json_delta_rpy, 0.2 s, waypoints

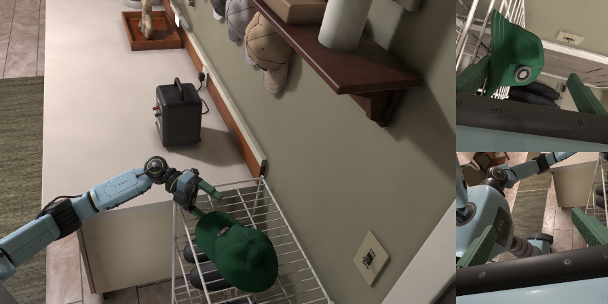R 331 -92 1336, -31 79 -52, 95 29 -12, 110. L 594 372 1070, 61 -78 -12, 7 -10 99, 110. Camera 316 -304 1908, 31 70 -65, 94 -32 10

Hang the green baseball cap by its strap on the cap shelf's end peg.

{"right": {"position": {"x": 0.0, "y": -0.1, "z": 0.2}}, "left": {"position": {"x": -0.2, "y": 0.0, "z": -0.2}, "grip": 0.64}}
